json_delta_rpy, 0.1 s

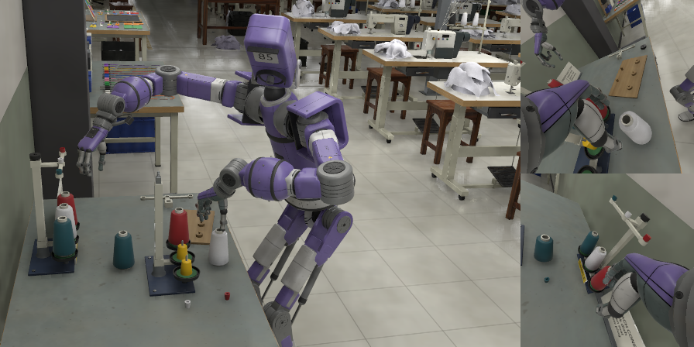R 610 -250 222, 0 0 -100, 89 45 0, 42, tips 15 18 124, 23 75 126, 7 75 125, -10 40 66. L 372 130 152, 0 0 -100, -20 98 0, 71, tips 15 -3 125, 24 -90 125, 7 -90 125, -10 -40 66. Base. Camera 1189 1596 985, -52 -77 -37, -84 53 6

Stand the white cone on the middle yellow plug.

{"left": {"grip": 0.75}}
